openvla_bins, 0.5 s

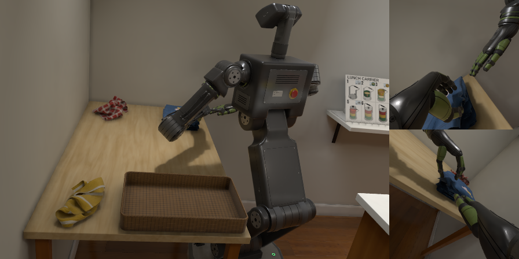R 172 -45 1980, -36 84 41, -93 -36 -10, 30, tips 55 104 75, 27 144 97, 4 153 102, -18 145 97, -40 123 85. L 24 -79 1869, -14 54 83, 1 84 -55, 41, tips 15 -19 125, 21 -76 125, 4 -74 125, -12 -77 122, -28 -79 110. Base. Camera 722, 13 -92 -38

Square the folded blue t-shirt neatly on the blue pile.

128 128 128 128 128 128 78 128 128 128 128 128 128 128 128 128 128 128 128 128 128 128 126 119 125 77 120 127 150 128 128 128 128 128 128 128 126 128 128 128 128 128 128 128 128 128 128
